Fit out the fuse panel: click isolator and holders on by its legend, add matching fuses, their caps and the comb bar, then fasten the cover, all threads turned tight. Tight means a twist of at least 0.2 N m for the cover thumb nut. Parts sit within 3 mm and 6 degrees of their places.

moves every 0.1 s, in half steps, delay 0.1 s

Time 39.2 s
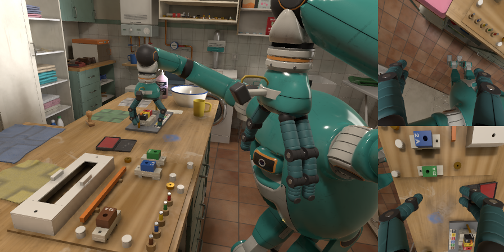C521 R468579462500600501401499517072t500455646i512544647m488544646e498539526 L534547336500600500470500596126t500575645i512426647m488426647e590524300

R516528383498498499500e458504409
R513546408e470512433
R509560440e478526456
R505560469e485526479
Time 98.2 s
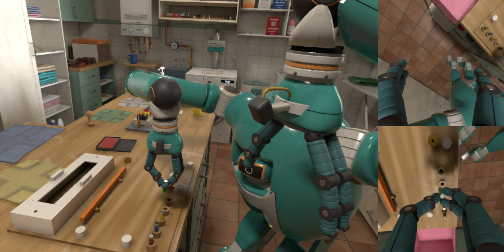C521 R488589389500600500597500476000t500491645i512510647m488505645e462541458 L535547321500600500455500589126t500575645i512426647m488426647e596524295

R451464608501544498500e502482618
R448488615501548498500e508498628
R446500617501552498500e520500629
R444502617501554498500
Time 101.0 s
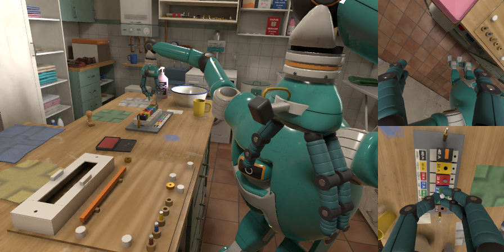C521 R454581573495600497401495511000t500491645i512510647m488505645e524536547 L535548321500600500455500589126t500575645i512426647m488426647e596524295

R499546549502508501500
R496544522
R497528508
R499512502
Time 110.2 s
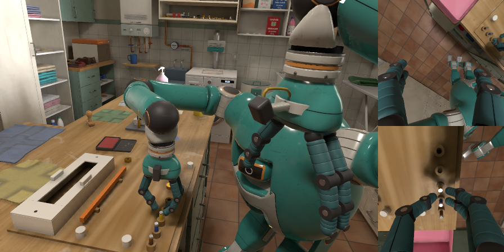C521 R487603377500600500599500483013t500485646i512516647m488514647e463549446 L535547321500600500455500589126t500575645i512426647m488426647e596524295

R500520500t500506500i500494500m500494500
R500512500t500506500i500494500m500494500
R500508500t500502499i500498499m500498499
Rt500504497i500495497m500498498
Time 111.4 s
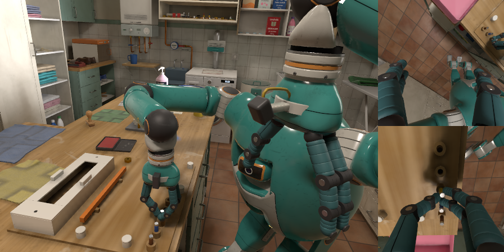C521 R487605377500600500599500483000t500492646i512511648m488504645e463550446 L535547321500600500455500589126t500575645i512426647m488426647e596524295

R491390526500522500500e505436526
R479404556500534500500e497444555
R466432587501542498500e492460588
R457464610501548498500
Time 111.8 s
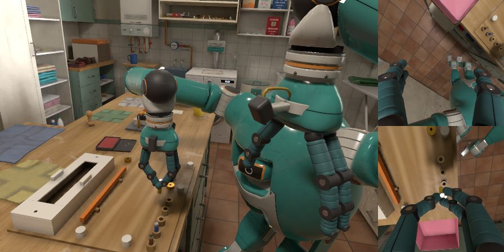C521 R485584383499600500595500469000t500492645i512511648m488504645e463539453 L535547321500600500455499589126t500575645i512426647m488426647e596523295

R455486618501552498500
R455498618501556498500
R455500618501560498500e515498625
R455500618501564498500e528494627
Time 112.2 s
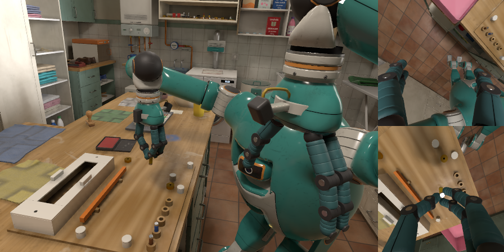C521 R476579407500600499576499435000t500492646i512511648m488504645e462537478 L535548321500600500455500589126t500575645i512426647m488426647e596523295

R456500621501566498500
R460500622500568500500
R463500622500570500500
R467500622498572499500t500504498i500492496
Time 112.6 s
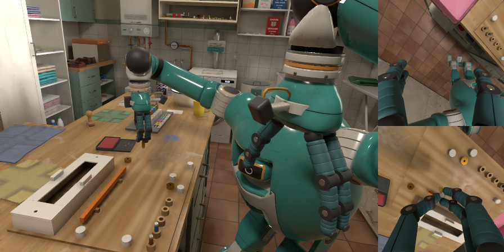C521 R466580433501600499537498407000t500492646i512511648m488504645e470537506 L535547321500600500455499589126t500575645i512426647m488426647e596524295

R469500624500574497500
R470498625501574498500
R475498625500574500500
R478500625500574500500
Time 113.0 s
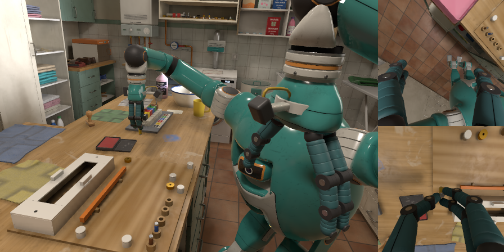C521 R459580459501600497483497402000t500491645i512511647m488504645e486537528 L535547321500600500455499589126t500575645i512426647m488426647e596524295

R479500626500572500500
R482500626500572500500e583502546
R485500625500570500500e579502538
R488500625502568501500e572502530
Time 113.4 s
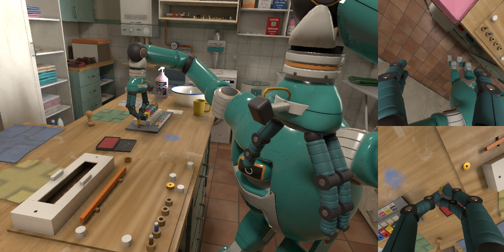C521 R455580486499600496434496425000t500491645i512511647m488504645e505537541 L535547321500600500455499589126t500575645i512426647m488426647e596524295

R488500628502566501500e565500523
R491500627502562501500e557500517
R491500627502560501500
R492500626499556502500
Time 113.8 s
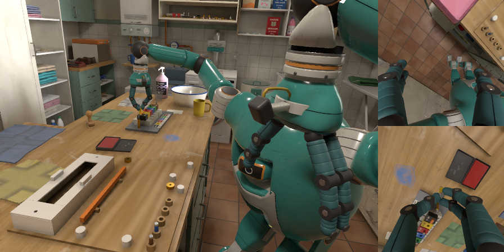C521 R452580514497600496406496465000t500491645i512511647m488504645e519537547 L535547321500600500455500589126t500575645i512426647m488426647e596524295

R492500626500552503500
R490504625502546501500e513500502
R490510622502540501500e502504501
R491526603502530501500
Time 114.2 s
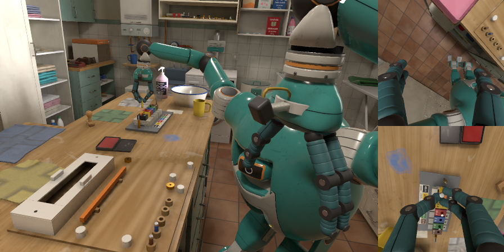C521 R450580541495600497400495504000t500491645i512511647m488504645e525536548 L535547321500600500455500589126t500575645i512426647m488426647e596524295

R494540580502518501500
R496544546502508501500
R498542523
R500528507
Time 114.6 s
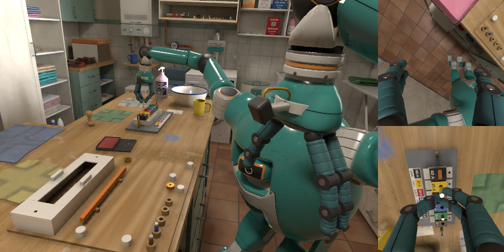C521 R449587559494600498402495519000t500491645i512511647m488504645e525537548 L535547321500600500455500589126t500575645i512426647m488426647e596524295

R499512502
hold
hold
hold
hold
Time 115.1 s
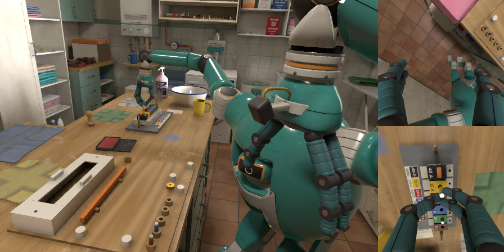C521 R449591560494600498402494519000t500491645i512511647m488504645e525537548 L535547321500600500455500589126t500575645i512426647m488426647e596524295

hold
R500504497502500497500
R500508497504500495500
R500510497
R500508497
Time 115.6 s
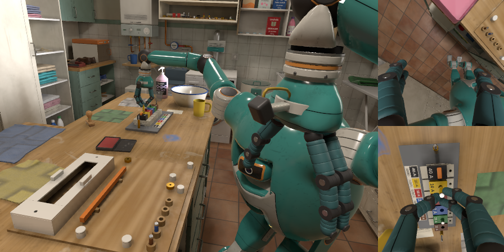C521 R449592559496600500402496519000t500491645i512511647m488504645e524537548 L535547321500600500455500589126t500575645i512426647m488426647e596524295

R500506500
R500506500
R500506500
R500504500
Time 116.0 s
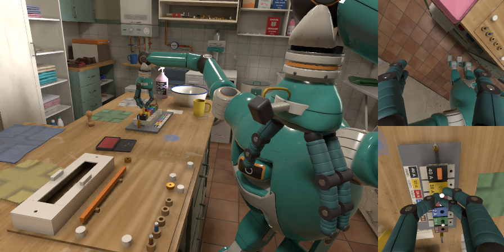C521 R449593559496600500402496519000t500491645i512511647m488504645e524537548 L535547321500600500455500589126t500575645i512426647m488426647e596524295

hold
hold
R500510500
R500520500
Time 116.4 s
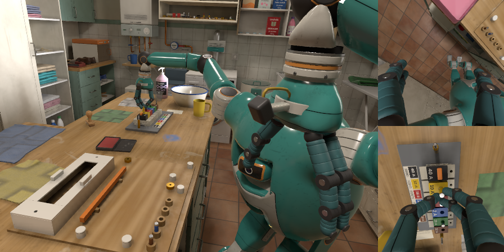C521 R449594559496600500402496519000t500491645i512511647m488504645e524537548 L535547321500600500455500589126t500575645i512426647m488426647e596524295

R500522500
R500518500
R500512500
hold
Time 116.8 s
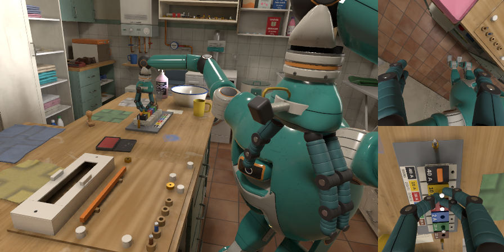C521 R449598559496600500402496519000t500491645i512511647m488504645e524537548 L535547321500600500455500589126t500575645i512426647m488426647e596524295

R500502500
hold
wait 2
Rt500502499i500496499
Rt500501500i500499500
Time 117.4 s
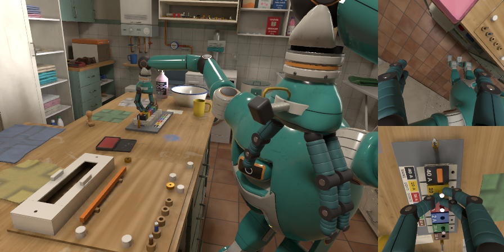C521 R449599559496600500402496519000t500491645i512511647m488504645e524537548 L535547321500600500455500589126t500575645i512426647m488426647e596524295

Rt500499500i500502500m500502500
Rt500497500i500503500m500503500
Rt500496500i500503499m500505500
Rt500491500i500507500m500511501
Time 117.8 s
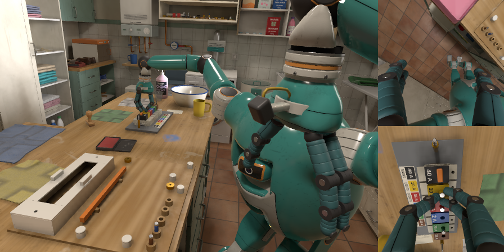C521 R449599559496600500402496519002t500490646i512513647m488505645e524537548 L535547321500600500455500589126t500575645i512426647m488426647e596524295

Ri500505500m500511501
Rt500493500i500503500
Rt500496500m500505501
Rt500497500
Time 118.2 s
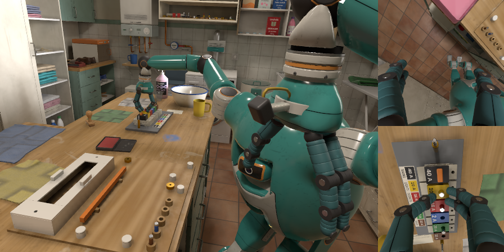C521 R449599559496600500402496519018t500482645i512518647m488515646e524537548 L535547321500600500455500589126t500575645i512426647m488426647e596524295

hold
R500498500
hold
R500496500t500501500
R500478497t500502500
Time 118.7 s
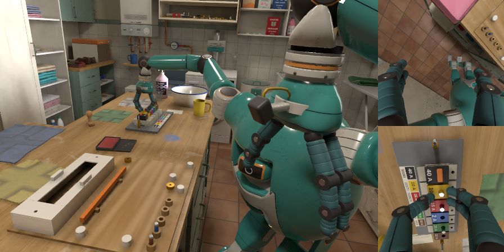C521 R449598559496600500402496519022t500479645i512518647m488518647e524537548 L535547321500600500455500589126t500575645i512426647m488426647e596524295

R500448493
R503428470500494500500e503496500
R505420436501484498500e503498500
R507434406501472498500
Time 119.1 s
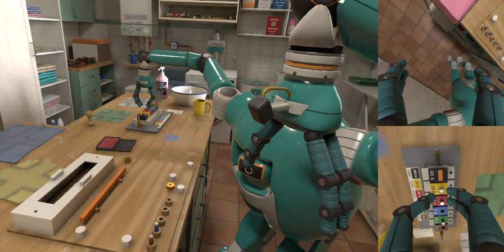C521 R449589556496600500402496518020t500481645i512518647m488518647e524536548 L535547321500600500455500589126t500575645i512426647m488426647e596524295

R508464384500462500500
R509488373498454499500
R509496370498450499500
R509500370500446497500e466506495
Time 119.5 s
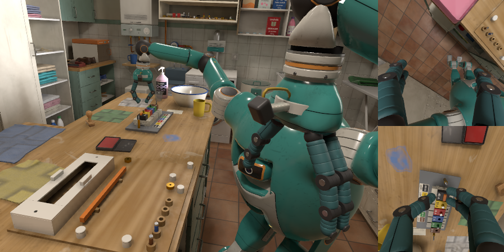C521 R451580533496600500400496491020t500481645i512518647m488518647e524536547 L535547321500600500455500589126t500575645i512426647m488426647e596524295

R509502370500440497500e454508491
R510500368498436499500e445508487
R512500369498436499500
R512500369498434499500
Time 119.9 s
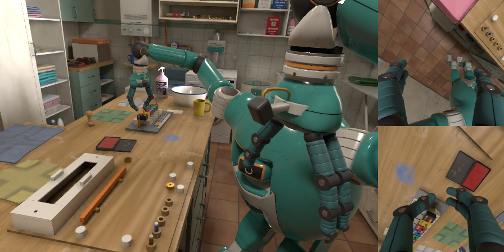C521 R453580505497600499414497450020t500481645i512518647m488518647e515537545 L535548321500600500455500589126t500575645i512426647m488426647e596524295

R514500369500430497500
R517500369498428499500
R520500371498428499500
R522500372500428500500
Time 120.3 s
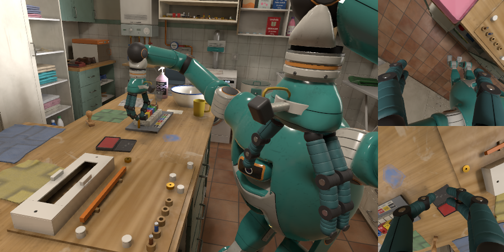C521 R456579477499600498449498414020t500481645i512518647m488518647e498537537 L535547321500600500455500589126t500575645i512426647m488426647e596524295

R523500371500426500500
R526502370500426500500e415496410
R529502373501426498500
R532500372500428500500
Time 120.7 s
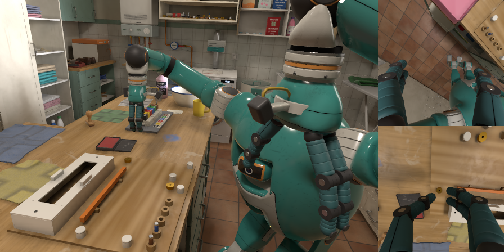C521 R462580449500600499502499400020t500481645i512518647m488518647e479537520 L535547321500600500455500589126t500575645i512426647m488426647e596524295

R532500372498430499500
R534500373498432499500e450500376
R537500376500434500500e462498373
R540500375500436500500e473500371
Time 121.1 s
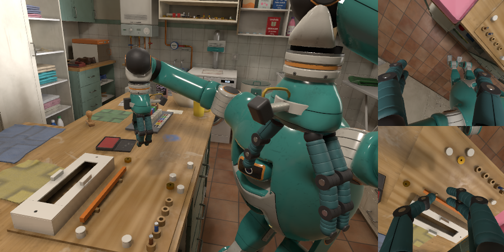C521 R469580422501600500552499415020t500481645i512518647m488518647e465537495 L535548321500600500455500589126t500575645i512426647m488426647e596524295

R540500375499438502500e486502368
R540502375499442502500e498502372
R540502375499446502500e510500371
R540512378500452500500
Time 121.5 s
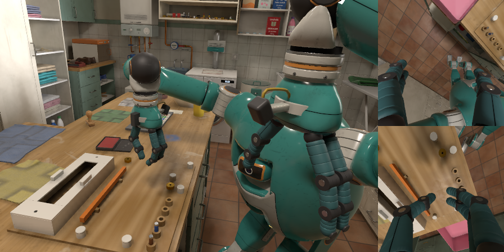C521 R477580395500600501585500447020t500481645i512518647m488518647e462537466 L535548321500600500455500589126t500575645i512426647m488426647e596524295

R536532383500456500500
R530554405497464500500
R519572440497476500500
R508574469497486500500
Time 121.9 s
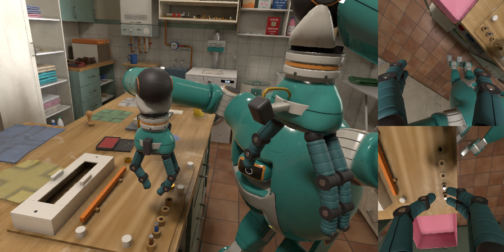C521 R485586371500600501597500478020t500481645i512518647m488518647e467541441 L535547321500600500455500589126t500575645i512426647m488426647e596524295

R502562487e498528493
R501542496
R500520500
R500508503
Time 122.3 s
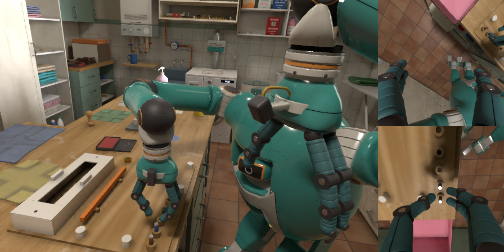C521 R486598367500600500599500484020t500481645i512518647m488518647e467547438 L535547321500600500455500589126t500575645i512426647m488426647e596523295

hold
hold
hold
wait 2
R496514499t500505500i500494500m500495500
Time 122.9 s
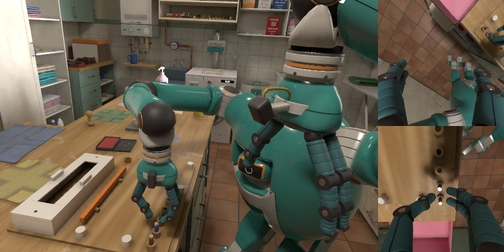C521 R486600367500600500599500484020t500481645i512518647m488518647e467548438 L535547321500600500455500589126t500575645i512426647m488426647e596523295

R496528499
R496534499t500505500i500494500m500495500
R498528499t500505500i500494500m500494500
R500520500t500505500i500494500m500495500
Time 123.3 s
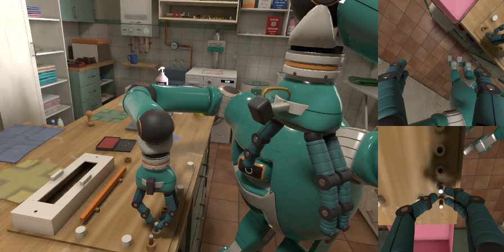C521 R485604367500600500599500484011t500486645i512513647m488513647e466550438 L535547321500600500455500589126t500575645i512426647m488426647e596523295

R500514500t500505500i500494500m500494500
Rt500499500i500499500m500494500
Rt500502499i500497498m500499499
Rt500506497i500494497m500498498
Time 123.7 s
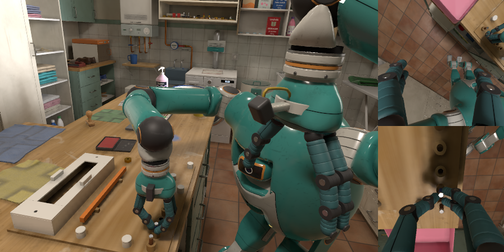C521 R485607367500600500599500484003t500489646i512510648m488507647e466552438 L535547321500600500455500589126t500575645i512426647m488426647e596523295

hold
Rm500498499
Ri500494498
R500494500
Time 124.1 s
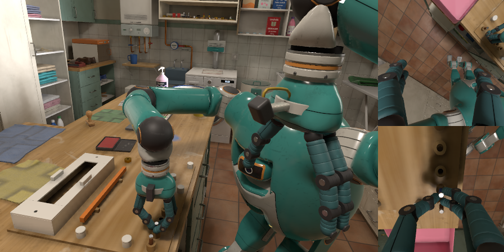C521 R485607367500600500599500484000t500490645i512510647m488505645e466552438 L535547321500600500455500589126t500575645i512426647m488426647e596523295

R500468500
R499436502500502500500
R496406512500510500500e505444511
R493392527501520498500
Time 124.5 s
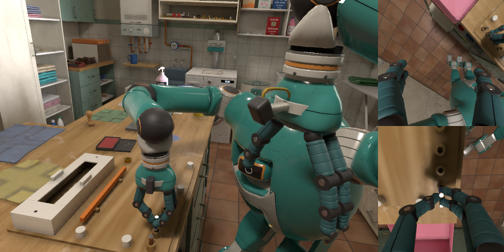C521 R485601367500600500599500483000t500490645i512510647m488504645e466549438 L535547321500600500455500589126t500575645i512426647m488426647e596523295

R482404559501528498500
R472430589500534500500
R465464608500540500500
R461486618501544498500e482486616
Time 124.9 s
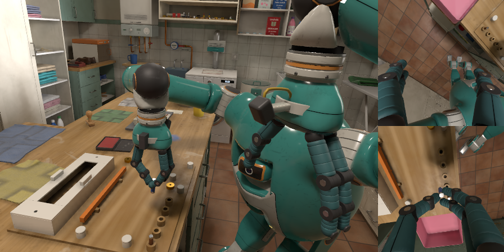C521 R482581378500600499593500464000t500490645i512510647m488504645e464538449 L535547321500600500455499589126t500575645i512426647m488426647e596524295

R461498620501548498500
R461500620501550498500
R461502620502554497500t500504499i500492497
R461500620501556498500
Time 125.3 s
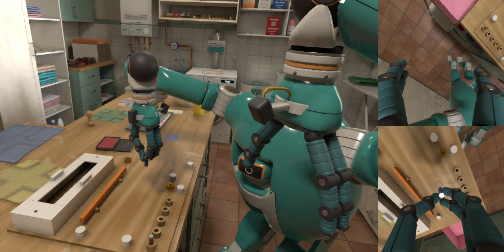C521 R473579404500600499576499434000t500490645i512510647m488504645e462537476 L535547321500600500455500589126t500575645i512426647m488426647e596524295

R464500623501558498500e534498626
R467500622501560498500e546494623
R469498624501560498500e557496619
R470500622500562500500e565498610
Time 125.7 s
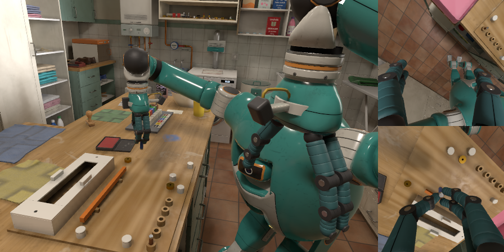C521 R466579430501600499541498409000t500490645i512510647m488504645e468537503 L535548321500600500455500589126t500575645i512426647m488426647e596524295

R473502624500564500500e575500604
R476500624500564500500
R478498625501564498500
R482500626501564498500
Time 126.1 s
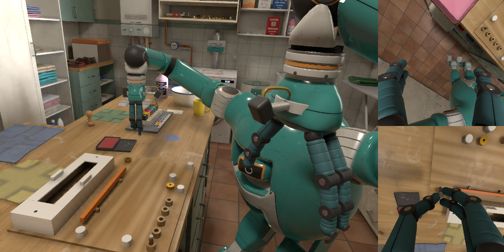C521 R460579457501600497495497400000t500490645i512510647m488504645e484537526 L535547321500600500455499589126t500575645i512426647m488426647e596523295

R485500625500564500500
R486500627500564500500e590502554
R489498626500564500500
R490500625500562500500
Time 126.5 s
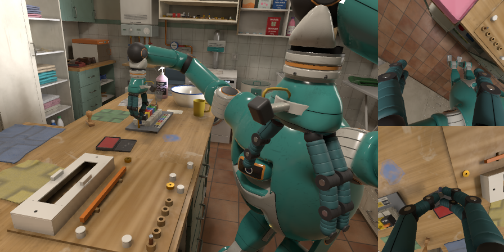C521 R456579484500600496449497414000t500490645i512510647m488504645e504536540 L535547321500600500455500589126t500575645i512426647m488426647e596524295

R492500626500562500500
R494500627502560501500
R496500626502558501500e557500514
R498500625500554503500e547502510
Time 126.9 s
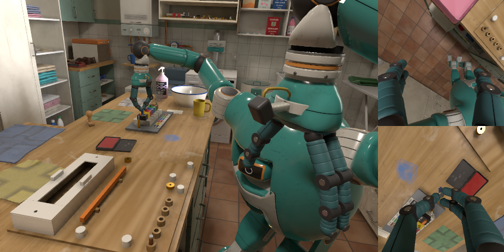C521 R454579511498600496416496446000t500490645i512510647m488504645e520536546 L535547321500600500455499589126t500575645i512426647m488426647e596524295

R496500626500552503500e537500507
R496500626500550500500e523498502
R498500625500546500500e512496501
R498502625502544501500e503498500
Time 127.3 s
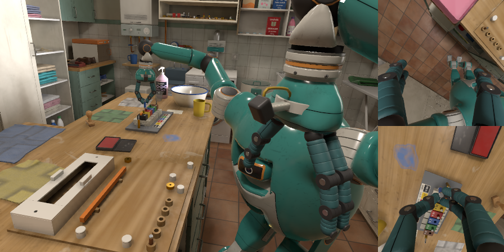C521 R453579538496600496402495483000t500490645i512510647m488504645e528536548 L535547321500600500455500589126t500575645i512426647m488426647e596524295

R495504625502540501500
R496512621502534501500
R497524602502524501500
R498538578503516500500
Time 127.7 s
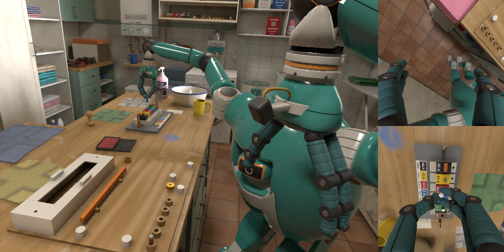C521 R453580565495600497401495512000t500490645i512510647m488504645e526536548 L535547321500600500455500589126t500575645i512426647m488426647e596524295

R496544546
R496542522502502501500
R498528506
R500512500
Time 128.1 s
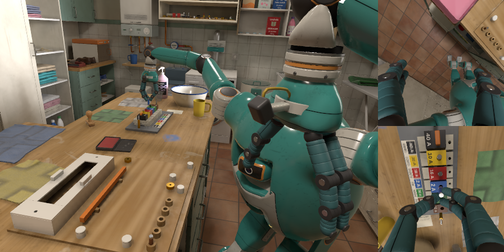C521 R452589577495600498402495520000t500490645i512510647m488504645e523537547 L535547321500600500455500589126t500575645i512426647m488426647e596524295

R500504500
hold
hold
hold
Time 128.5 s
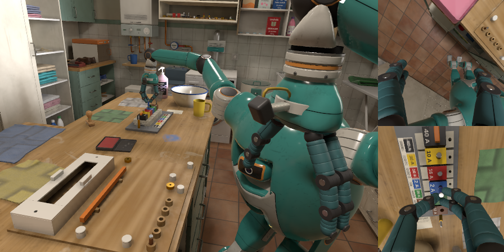C521 R452591577494600498402495520000t500490645i512510647m488504645e523537548 L535547321500600500455500589126t500575645i512426647m488426647e596524295

hold
R499504502
R499508502
R499510502
R500510500
R500508500
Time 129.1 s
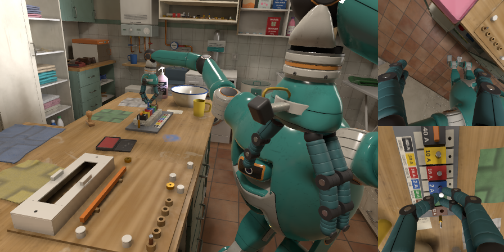C521 R452592577494600498402495520000t500490645i512510647m488504645e523538548 L535547321500600500455500589126t500575645i512426647m488426647e596524295

R500506500
R500504500
R500504500
hold
